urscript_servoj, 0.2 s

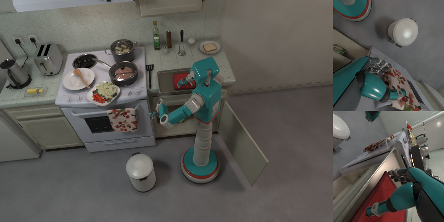R joints 17 29 -17 136 35 -92 -5, 308 -103 951, 16 -10 -98, 73 68 4, 63, tips 11 -8 81, 15 70 82, 2 70 83, -8 70 80, -18 68 68. L joints 40 40 -59 95 16 -89 -83, 373 242 859, 61 73 -30, 20 22 95, 44, tips 10 -4 82, 14 -58 82, 3 -58 83, -8 -58 80, -18 -60 72. Torso joints 396. Camera -499 966 2346, 42 -45 -79, -77 -64 -5
servoj([0.3031, 0.5129, -0.2887, 2.3715, 0.6160, -1.6081, -0.0946]) # right
rq_move(0) # right
set_thumb([0.011, -0.008, 0.081]) # right
set_index([0.015, 0.070, 0.082]) # right
set_middle([0.002, 0.070, 0.083]) # right
set_ring([-0.008, 0.070, 0.080]) # right
set_little([-0.018, 0.068, 0.068]) # right
servoj([0.6969, 0.7053, -1.0328, 1.6552, 0.2723, -1.5550, -1.4447]) # left
rq_move(78) # left
set_thumb([0.010, -0.004, 0.082]) # left
set_index([0.014, -0.058, 0.082]) # left
set_middle([0.003, -0.058, 0.083]) # left
set_ring([-0.008, -0.058, 0.080]) # left
set_little([-0.018, -0.060, 0.072]) # left
set_torso([0.396])

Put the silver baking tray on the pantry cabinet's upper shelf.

servoj([0.1159, 0.6021, -0.0063, 2.4160, 0.8228, -1.4500, -0.2040]) # right
rq_move(17) # right
set_thumb([0.010, -0.003, 0.082]) # right
set_index([0.014, 0.065, 0.083]) # right
set_middle([0.002, 0.065, 0.083]) # right
set_ring([-0.008, 0.065, 0.080]) # right
set_little([-0.018, 0.065, 0.070]) # right
servoj([0.7243, 0.6984, -1.0884, 1.7206, 0.2040, -1.4397, -1.5341]) # left
set_ring([-0.008, -0.059, 0.080]) # left
set_little([-0.018, -0.059, 0.072]) # left
